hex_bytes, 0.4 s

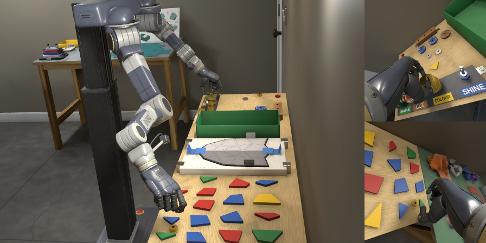R -93 703 1067, 0 100 0, 72 0 -69, 24, tips 16 20 106, 17 74 108, 6 44 74, -10 40 66, -22 39 60. L 88 684 1998, 0 100 0, -100 0 6, 8, tips 21 -29 106, 19 -58 106, 6 -45 63, -10 -42 56, -22 -42 51. Base. Camera 775, -3 38 93, 100 8 0

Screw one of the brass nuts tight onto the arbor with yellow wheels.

8017FA7FB800800800BF78008008008008008008008008008008008008008008007FC8047FF800800800FFF8008008007FF7EE808800800800800800800800800800800800800
